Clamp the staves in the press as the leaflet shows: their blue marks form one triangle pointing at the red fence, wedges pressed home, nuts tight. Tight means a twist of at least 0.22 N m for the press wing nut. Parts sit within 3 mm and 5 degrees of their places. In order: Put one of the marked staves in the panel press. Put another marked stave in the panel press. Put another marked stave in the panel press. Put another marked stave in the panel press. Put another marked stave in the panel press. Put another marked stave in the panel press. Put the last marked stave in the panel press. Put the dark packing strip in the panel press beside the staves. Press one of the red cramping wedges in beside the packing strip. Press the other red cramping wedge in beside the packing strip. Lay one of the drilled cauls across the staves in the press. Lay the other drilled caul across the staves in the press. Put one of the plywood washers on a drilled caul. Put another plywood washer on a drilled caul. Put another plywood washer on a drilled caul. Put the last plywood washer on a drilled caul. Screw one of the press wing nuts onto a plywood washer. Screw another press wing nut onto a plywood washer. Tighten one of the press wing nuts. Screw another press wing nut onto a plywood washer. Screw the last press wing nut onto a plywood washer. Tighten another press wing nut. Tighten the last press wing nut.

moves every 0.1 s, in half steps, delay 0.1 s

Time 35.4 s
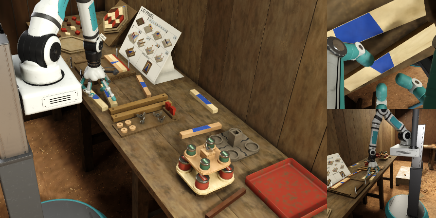C534 R431746642500600500418500443044t500469632i613463629m518524633r483524633l391464632e421585612

R495530493
R497514496
hold
R500498498
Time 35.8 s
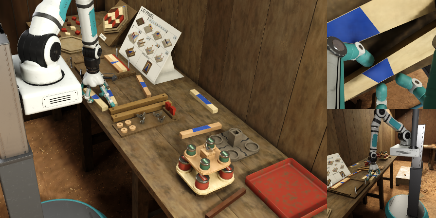C534 R430752641500600500418500443044t500469632i613463629m518524633r483524633l391464632e422591616

hold
Rm499499500r501498500
Rt500503501m497496500r503496500
Rr503496500
Rm497496500r503496500
Rt500504500m497496500r503496500
